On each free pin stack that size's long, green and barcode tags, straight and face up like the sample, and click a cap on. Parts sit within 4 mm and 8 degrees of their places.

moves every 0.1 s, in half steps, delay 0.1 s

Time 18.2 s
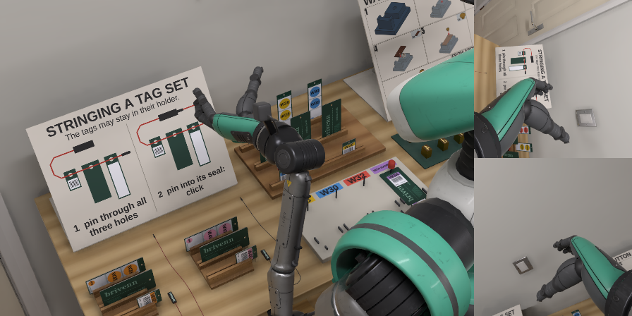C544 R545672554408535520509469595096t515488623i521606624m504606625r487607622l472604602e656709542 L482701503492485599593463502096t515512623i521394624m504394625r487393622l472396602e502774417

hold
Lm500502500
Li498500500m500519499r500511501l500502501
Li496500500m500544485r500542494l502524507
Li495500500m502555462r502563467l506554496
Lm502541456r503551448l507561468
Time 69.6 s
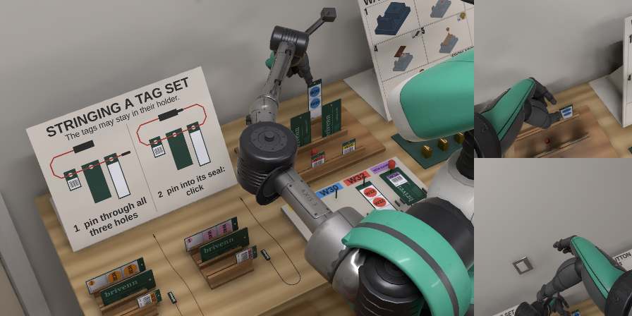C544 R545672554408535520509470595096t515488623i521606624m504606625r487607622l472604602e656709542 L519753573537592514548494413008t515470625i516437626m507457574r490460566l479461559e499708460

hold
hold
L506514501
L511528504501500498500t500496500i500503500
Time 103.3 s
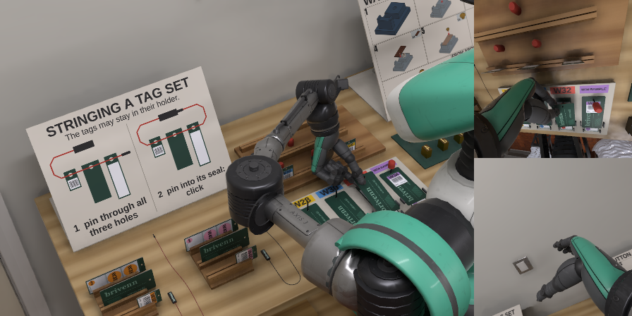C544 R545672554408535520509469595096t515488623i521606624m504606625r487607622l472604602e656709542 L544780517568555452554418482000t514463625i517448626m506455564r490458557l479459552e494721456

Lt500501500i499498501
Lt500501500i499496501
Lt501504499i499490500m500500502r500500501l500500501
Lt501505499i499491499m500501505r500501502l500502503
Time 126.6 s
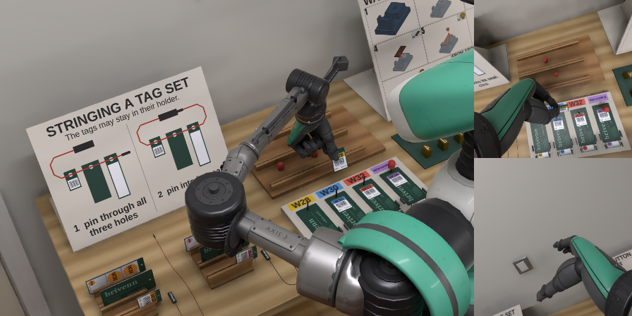C544 R545672553408535520509469595096t515488623i521606624m504606625r487607622l472604602e656709542 L528765519553581476557444439000t515461624i517449625m507455565r490459558l478459552e477714437

L447512436460488489500
L451516440460488489500
L459524450462490490500
L469534462463490488500
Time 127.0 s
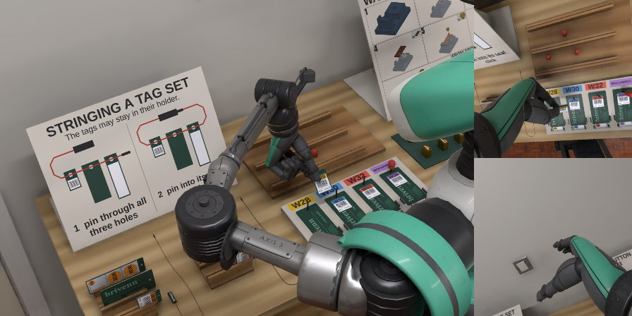C544 R545672553408535520509469595096t515488623i521606624m504606625r487607622l472604602e657709541 L518767505563567461555426462000t515461624i517449625m507455565r490458558l478459552e475716433

L482540479468492491500
L492536493474494493500
L500522500486496497500
L500508500
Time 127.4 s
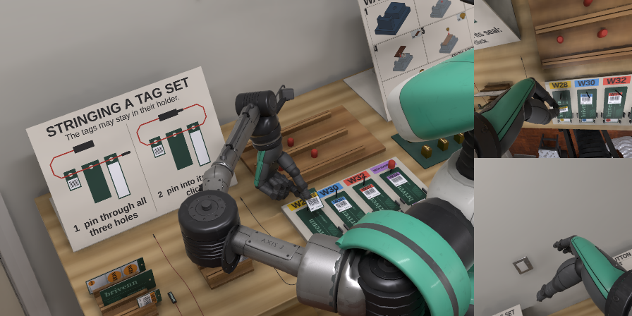C544 R545672554408535520509469595096t515488623i521606624m504606625r487607622l472604602e656709542 L515773501569554452552416481000t515461624i517449625m507455565r490458558l478459552e477720436

hold
hold
L500504500500504500500t502492497r500499500
L499508502500506500500
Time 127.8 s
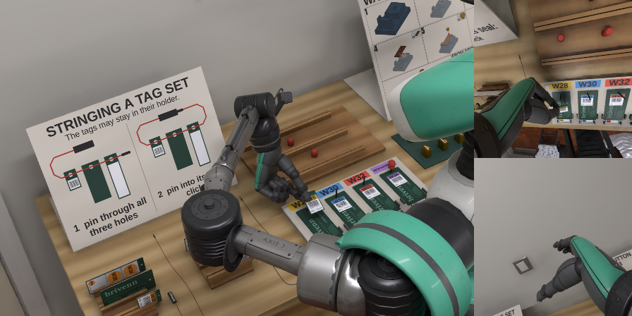C544 R545672553408535520509469595096t515488623i521606624m504606625r487607622l472604602e656709541 L515774501569554452552417482000t515461624i517449625m507455565r490458558l478459552e477720437

L498514499500508500500
L498518499500506500500
L500518500
L500514500
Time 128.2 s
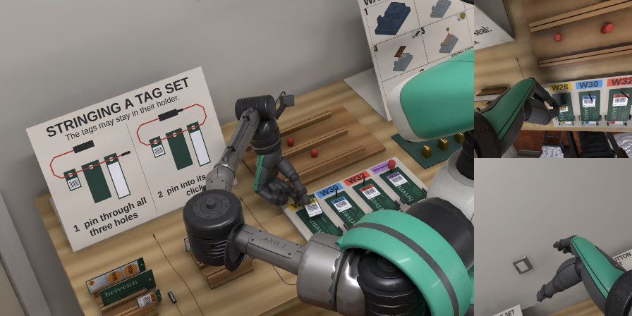C544 R545672554408535520509469595096t515488623i521606624m504606625r487607622l472604602e656709541 L514777501567553448551416479000t515461624i517449625m507455565r490458558l478459552e478722438

L500512500
L500512500e499498502
L501508498
hold
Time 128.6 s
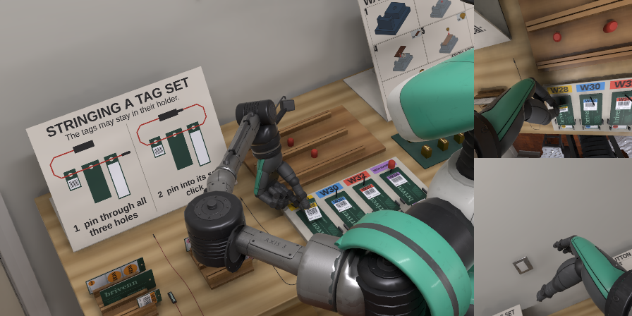C544 R545672553408535520509469595096t515488623i521606624m504606625r487607622l472604602e656709542 L514780501567553448551416479000t515461624i517449625m507455565r490458558l478459552e478722438

L500498500
hold
L500500500502502501500
L500500500505506503500
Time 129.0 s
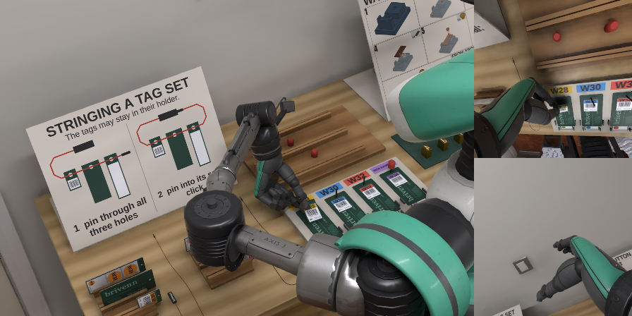C544 R545672553408535520509469595096t515488623i521606624m504606625r487607622l472604602e656709542 L514780501567554448551416479000t515461624i517449625m507455565r490458558l478459552e478722438

L500498500509510505500t501494498i500504498
L500498500507508504500t501498500i500501500
Lt500501500i500499500
L500500500i500498501
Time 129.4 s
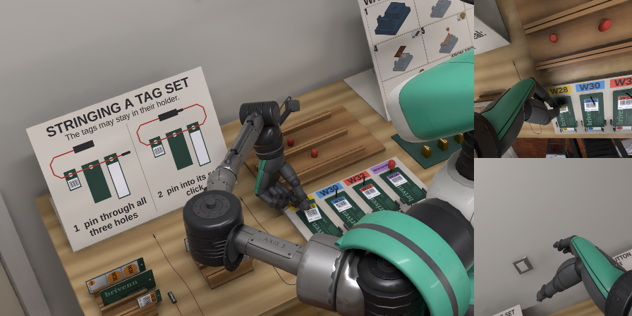C544 R545672553408535520509469595096t515488623i521606624m504606625r487607622l472604602e656709542 L514780501563558447552419473000t515462625i517450625m507455565r490458558l478459552e477721437

Lt500501500i500497501
Lt500501500i499496501
Lt500505499i499491500m500500501r500501501l500501501
Lt500506500i499491500m500501505r500500503l501502503
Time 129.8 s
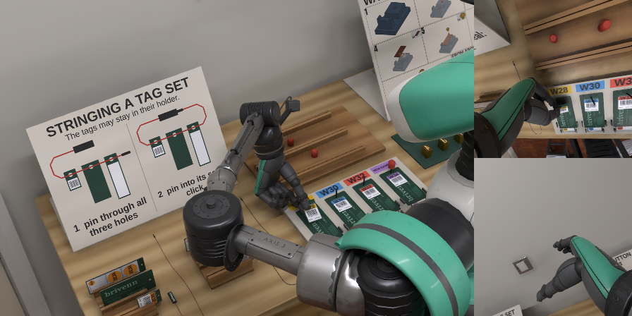C544 R545672554408535520509469595096t515488623i521606624m504606625r487607622l472604602e656709542 L514780501563557447552419473000t515464625i517447626m507455565r490458558l478459552e477721437

Lt500504500m500501507r500500504l501502503
Lt500500501i499496500m500502504r500501504l500501505
Lt500499500m500501503r500500503l500500504
L492498498m500500502r500500502
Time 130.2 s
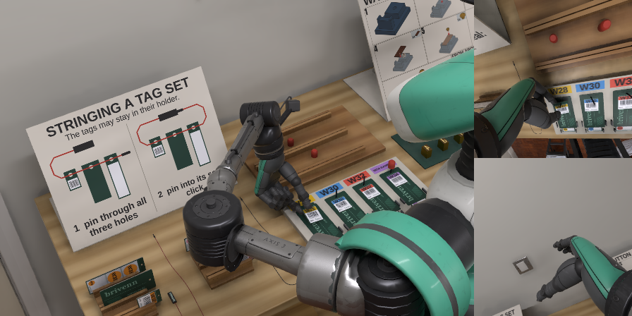C544 R545672554408535520509469595096t515488623i521606624m504606625r487607622l472604602e656709542 L514780501563557447552419473004t515468625i516440626m507457571r490459562l478461557e477721437

L487496495r500500502l501500502
L485492494m500499502
L487486495l500500501
L493468496r500501501
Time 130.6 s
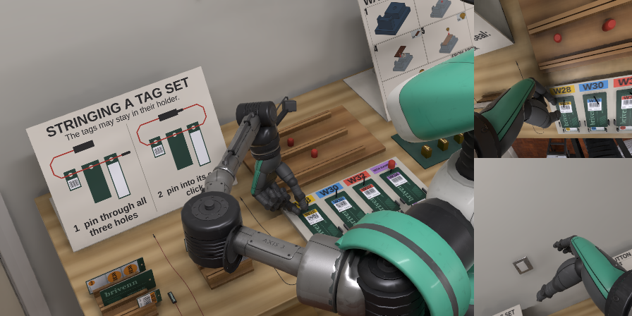C544 R545672553408535520509469595096t515488623i521606624m504606625r487607622l472604602e656709542 L512779500563557447552419473004t515467624i516439626m507457573r490459564l479461559e477721436

L497456496502502501500t500502500i500498500
L499460502506512501500t500505500i499495500r500501501
L499476511512522502500
L501482519516528504500
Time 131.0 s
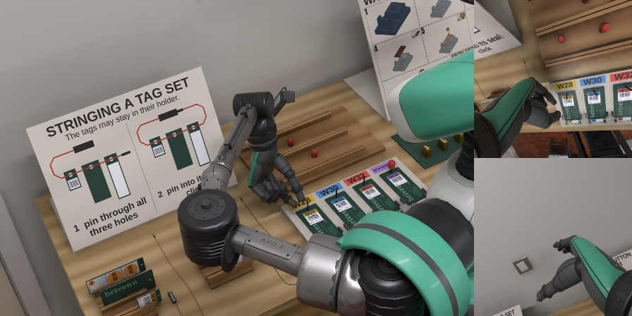C544 R545672553408535520509469595096t515488623i521606624m504606625r487607622l472604602e656709542 L511772500559560446551420468009t515470624i515436626m507456574r490460566l478461560e476718435

L500482521520532505500i500499500
L500482521520534505500
L500484521520534505500e503484504
L501486523520534505500
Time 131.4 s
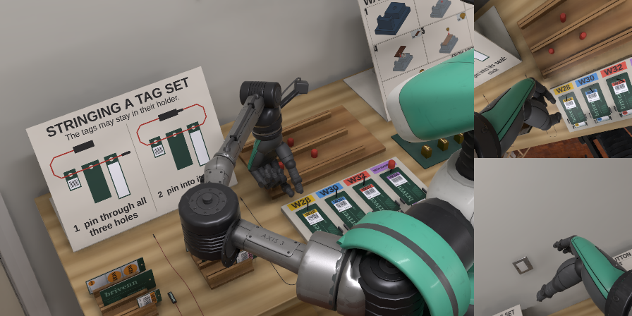C544 R545672554408535520509469595096t515488623i521606624m504606625r487607622l472604602e656709542 L510769505544569443543428446012t515472624i515435626m507456574r490460566l478461560e477715437

L499486522522534505500
L499488522522534505500
L499488522520534505500
L498492524520534505500
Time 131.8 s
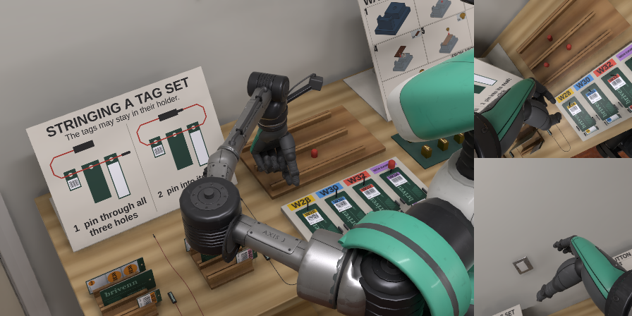C544 R545672554408535520509469595096t515488623i521606624m504606625r487607622l472604602e656709542 L509766510527579445530439427012t515472624i515435626m507456574r490460566l478461560e477714437

L498494524520532505500
L498496524522532505500
L498496524522534505500
L498498524520534505500
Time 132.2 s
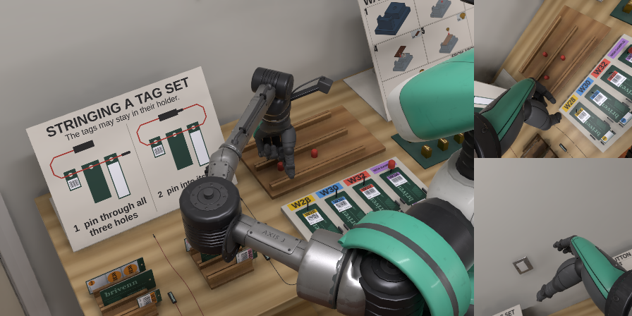C544 R545672554408535520509469595096t515488623i521606624m504606625r487607622l472604602e656709542 L508766515511587453512452413012t515472624i515435626m507456574r490460566l478461560e477714437

L497498526520534505500e497498496
L499500527520534505500
L497500526522532505500
L497502526522532505500
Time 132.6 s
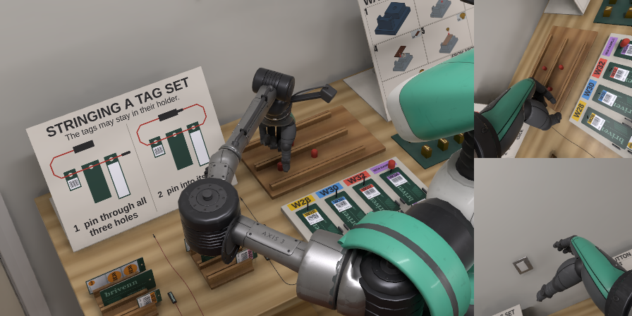C544 R545672554408535520509469595096t515488623i521606624m504606625r487607622l472604602e656709542 L507766521498594465491465407012t515472624i515435626m507456574r490460566l478461560e476715436

L497502526520534505500
L497502526520534505500
L495504525520534505500
L495504525522534505500
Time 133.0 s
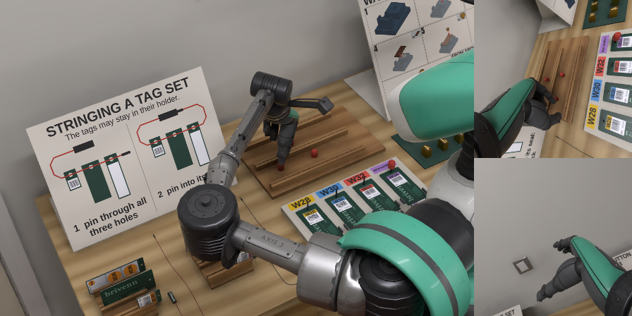C544 R545672554408535520509469595096t515488623i521606624m504606625r487607622l472604602e656709542 L506766527487597481469478407012t515472624i515435626m507456574r490460566l478461560e476718435

L496506523523534504500
L495508520521534503500
L495512518520534505500
L496518516520532505500e497518489
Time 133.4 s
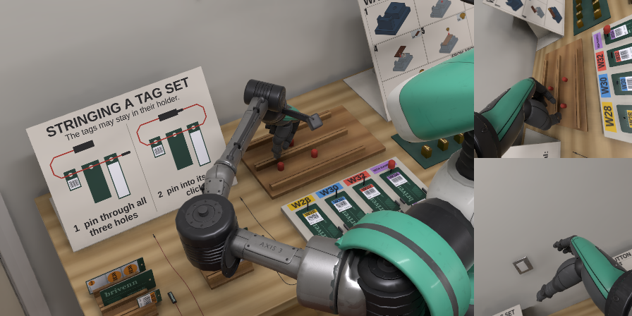C544 R545672553408535520509469595096t515488623i521606624m504606625r487607622l472604602e656709542 L505768533482598500447490416012t515472624i515435626m507456574r490460566l478461560e475722433

L499524511520532505500
L498528503519528504500
L500528500514522503500
L500518500508512502500
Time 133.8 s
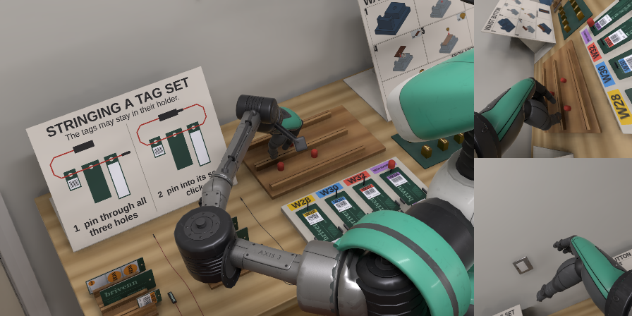C544 R545672554408535520509469595096t515488623i521606624m504606625r487607622l472604602e656709542 L504773535480596517430499428012t515472624i515435626m507456574r490460566l478461560e475727430

hold
hold
hold
L499514497
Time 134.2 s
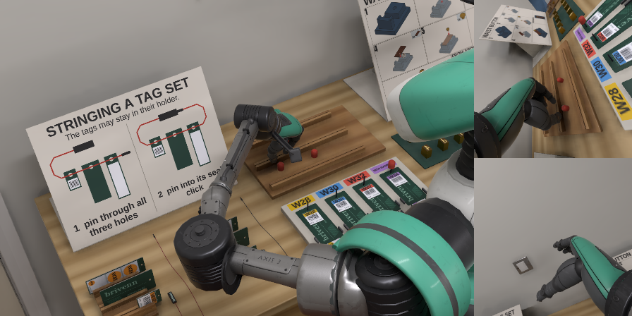C544 R545672554408535520509469595096t515488623i521606624m504606625r487607622l472604602e656709542 L504775536480596520428500431012t515472624i515435626m507456574r490460566l478461560e475728430

L500530496498500499500
L502536497
L503530499
L500518500
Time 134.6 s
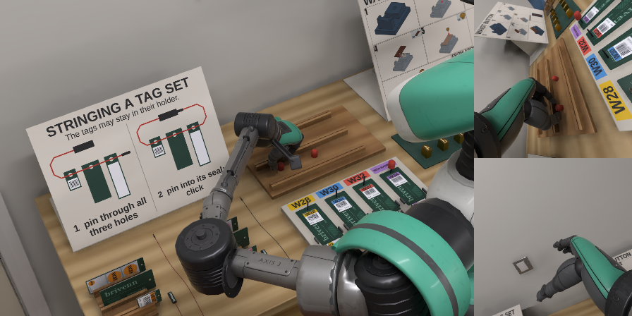C544 R545672554408535520509469595096t515488623i521606624m504606625r487607622l472604602e656709542 L504781535481596519428499431012t515472624i515435626m507456574r490460566l478461560e475731430

hold
hold
Lt500497500i500504500
Lt500495500i500506500
Lt500495500i501506500
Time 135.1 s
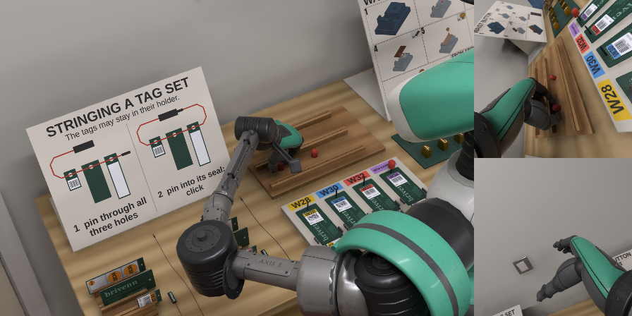C544 R545672553408535520509469595096t515488623i521606624m504606625r487607622l472604602e656709542 L504782535481596519428500431009t515471624i515436626m507456574r490460566l478461560e476731430

Lt500496500i501507500
Lt500498500
Lt501496499i501505498
Lt501491497i501508496m500500497r500500497l501500497
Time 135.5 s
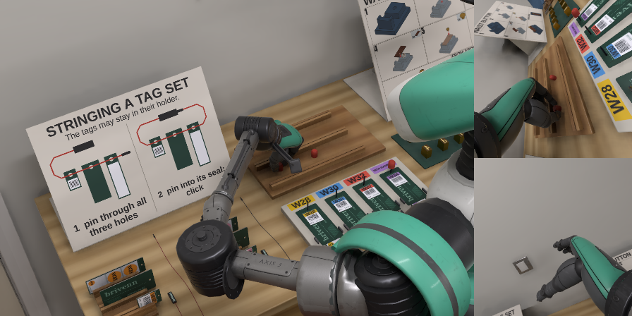C544 R545672553408535520509469595096t515488623i521606624m504606625r487607622l472604602e656709542 L504782535481596519428500431004t515468625i516441627m507456574r490460566l478461560e476731430

hold
Lt501490497i501509497m500500497r500500497
Lm500500497r500500497l501500497
Lm500500497
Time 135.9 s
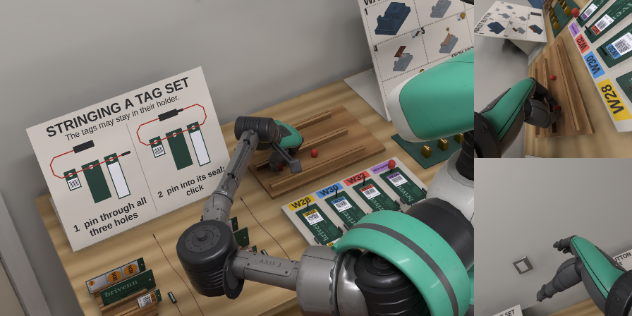C544 R545672554408535520509469595096t515488623i521606624m504606625r487607622l472604602e656709542 L504782535481596519428499431003t515467624i516442625m507456571r490460562l479461557e476731430

Lm500500497r500500497
Lm500500497r500500497l500500498
L500494500
L501468498m500500497r499499498l500499498
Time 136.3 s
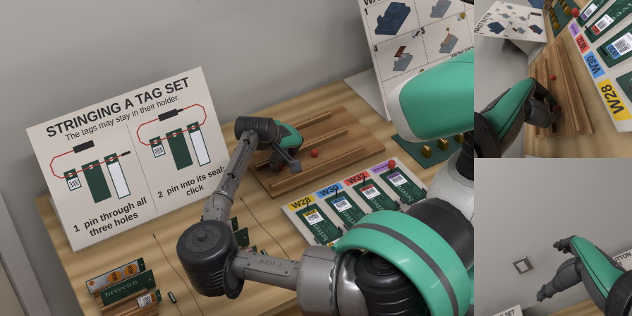C544 R545672554408535520509469595096t515488623i521606624m504606625r487607622l472604602e656709542 L504782535481596519428499431003t515467624i516442625m507456567r491460559l479461553e476731430

L505440491
L514432467m500500497r500499499l500499499e482466474
L524444440e475468454
L532468417m500499498r500499499l500499499e475480438
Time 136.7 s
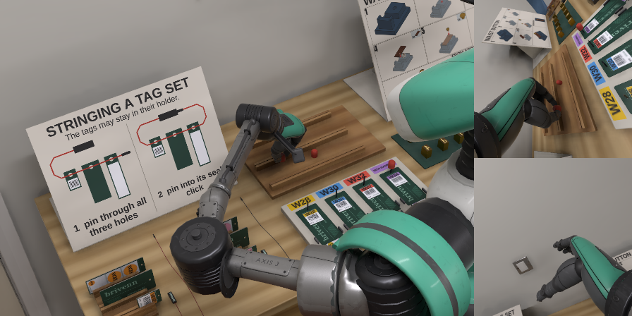C544 R545672554408535520509470595096t515488623i521606624m504606625r487607622l472604602e656709542 L507770529480596520428500431003t515467624i516442625m507456564r490459557l479460552e472725425

L537488409e479494431
L539498405500500500500e483498428
L539504410r499499499l500499499e486500430
L531514428e492502445
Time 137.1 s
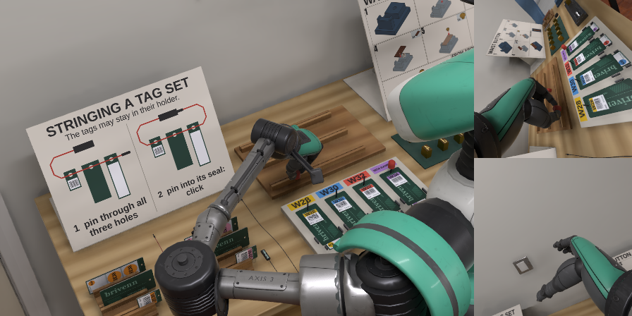C544 R545672553408535520509470595096t515488623i521606624m504606625r487607622l472604602e656709542 L515768510480596521428500431004t515467624i516442625m507455563r490458556l478458551e468724410

L521520450
L512518475
hold
hold
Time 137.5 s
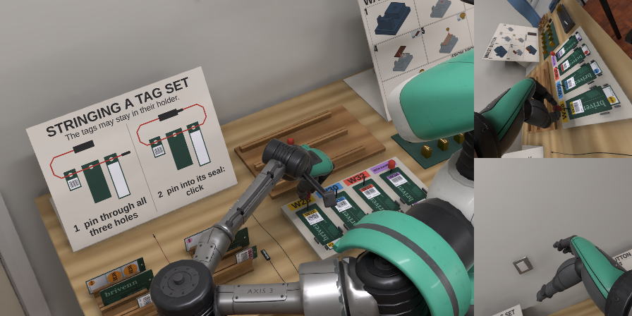C544 R545672553408535520509469595096t515488623i521606624m504606625r487607622l472604602e656709542 L518771503480596520428500430004t515467624i516442625m507455563r490458556l478458551e468725405

hold
L500504500
L503510499
L503514499
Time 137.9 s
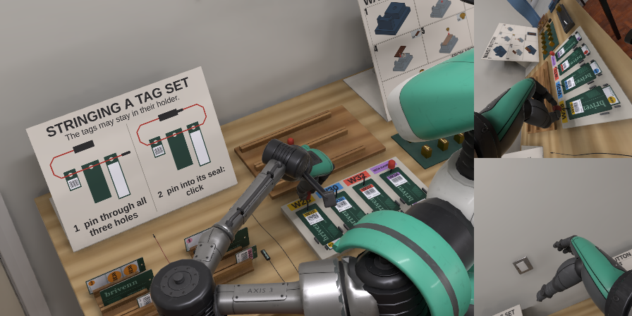C544 R545672553408535520509469595096t515488623i521606624m504606625r487607622l472604602e656709542 L518772503480596520428500431004t515467624i516442625m507455563r490458556l478458551e468725405

L500512500
L500510500
L500510500
hold
